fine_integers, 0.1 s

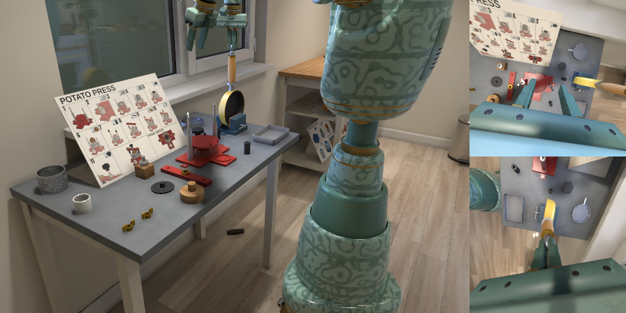R 551 -32 1113, 0 0 -100, 91 41 0, 5. L 536 221 1146, 34 -1 -94, -5 -100 0, 46. Base. Camera -235 1191 1312, 48 -77 -42, -84 -54 1
55110,-3198,111316,17101,26312,35,503,53560,22109,114559,30879,-722,5354,4578,0,0,0

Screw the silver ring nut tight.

54928,-3089,111462,17206,26280,137,0,53502,22121,114599,30877,-722,5363,4578,11,8,4
